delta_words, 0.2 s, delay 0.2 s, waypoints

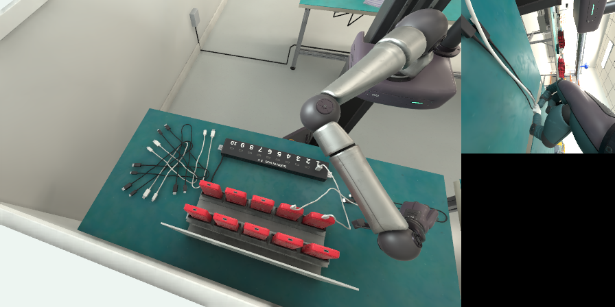R 518 693 100, 62 75 -22, 43 -9 90, 4, tips 17 33 106, 18 59 108, 7 43 68, -10 42 60, -22 41 55. Base. Camera 754, -5 89 45, 100 6 0

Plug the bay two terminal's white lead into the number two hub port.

R right 3 up 124 away 9 cw 1 close 4t500508496i502491495m500501496r500501496l500500498 B500500500
